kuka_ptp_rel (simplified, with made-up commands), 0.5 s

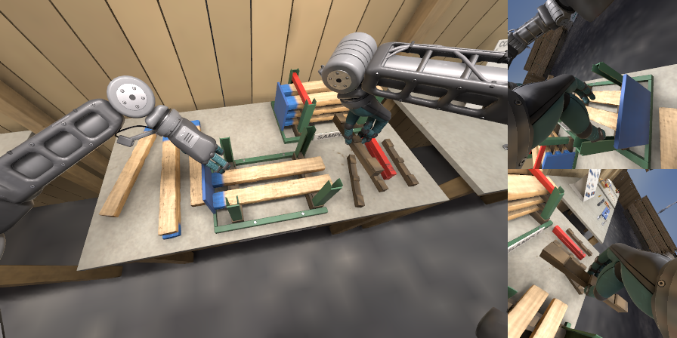R joints 129 45 -125 100 96 -116 126, 480 -343 239, -24 0 -97, 0 -100 0, 17, tips 15 30 124, 23 62 125, 6 62 125, -10 43 56. L joints 92 39 -83 93 127 -76 -91, 502 58 203, 23 -24 -94, 71 70 0, 66, tips 15 -6 124, 24 -87 125, 6 -87 125, -10 -40 66. Torso joints 318. Base. Head -10 60. Camera 226 -12 606, 49 -9 -87, -17 -98 0

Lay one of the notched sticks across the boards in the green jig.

R: PTP_REL {A1 0.08, A2 -10.17, A3 -0.80, A4 -1.64, A5 8.51, A6 2.87, A7 6.78}
R: GRIP(1.9)
L: PTP_REL {A1 1.45, A2 11.75, A3 -2.77, A4 3.41, A5 -3.70, A6 7.04, A7 10.42}
L: GRIP(66.6)
